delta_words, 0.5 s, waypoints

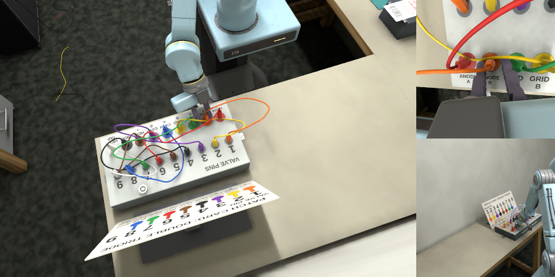R -49 699 396, 26 85 -46, -88 1 -47, 23. Camera 780, -6 91 42, 100 7 0

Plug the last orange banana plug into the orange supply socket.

R left 6 up 31 away 16 tipaway 0
